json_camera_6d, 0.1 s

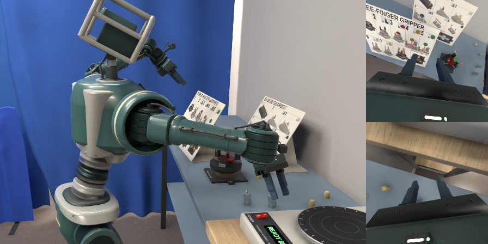R 308 228 1202, 27 95 -17, -79 12 -60, 45. L -9 -177 1655, 65 65 40, 35 22 -91, 50. Base. Camera 580, 3 -97 -23
{"right": {"position": [0.308, 0.228, 1.202], "rotation": [0.551, -0.298, -0.780, -0.789, 0.119, -0.603], "gripper": 0.045}, "left": {"position": [-0.009, -0.177, 1.655], "rotation": [0.675, -0.733, 0.084, 0.347, 0.215, -0.913], "gripper": 0.050}, "base": [0.000, 0.000, 0.000]}

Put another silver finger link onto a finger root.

{"right": {"position": [0.306, 0.225, 1.208], "rotation": [0.651, -0.336, -0.680, -0.677, 0.148, -0.721], "gripper": 0.045}, "left": {"position": [-0.009, -0.177, 1.655], "rotation": [0.675, -0.733, 0.084, 0.347, 0.215, -0.913], "gripper": 0.050}, "base": [0.000, 0.000, 0.000]}
